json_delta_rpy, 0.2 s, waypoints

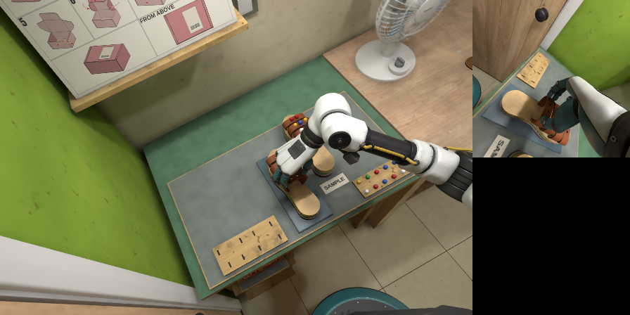R 455 -347 144, 1 0 -100, 63 78 1, 45, tips 15 17 124, 24 76 125, 6 77 124, -10 40 66, -22 39 59. Base. Camera 348 -29 896, 33 -37 -87, -90 -40 -17

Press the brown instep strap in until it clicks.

{"arm": {"position": {"x": -1.9, "y": -0.7, "z": -13.4}, "rotation": {"roll": 0.0, "pitch": 0.4, "yaw": -0.1}, "grip": 0.50, "thumb": {"thumb_x": -0.9, "thumb_y": -1.5, "thumb_z": -0.1}, "index": {"index_x": 0.0, "index_y": 1.6, "index_z": 0.4}, "middle": {"middle_x": 0.0, "middle_y": 1.6, "middle_z": 0.9}, "ring": {"ring_x": -0.1, "ring_y": 0.0, "ring_z": -0.3}, "little": {"little_x": 0.5, "little_y": 0.1, "little_z": 0.4}}}
